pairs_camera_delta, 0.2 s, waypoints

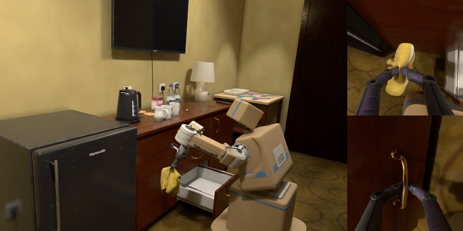R 481 628 2149, -70 41 59, 41 90 -14, 0, tips 0 -6 146, 0 3 145. L -3 330 1695, -44 82 37, 42 -18 89, 0, tips 0 0 144, 0 -17 145. Base. Camera 1232, 5 -97 -22

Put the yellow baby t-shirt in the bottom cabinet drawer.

R: position x=+0 y=+0 z=+0 rotation rx=+0.0 ry=+0.0 rz=+0.0 thumb thumb_x=+0 thumb_y=+3 thumb_z=-4 index index_x=+0 index_y=-4 index_z=-4 | L: position x=+0 y=+0 z=+0 thumb thumb_x=+0 thumb_y=-23 thumb_z=-16 index index_x=+0 index_y=+37 index_z=-22 | base forward=+0 left=+0 turn_left=+0.0
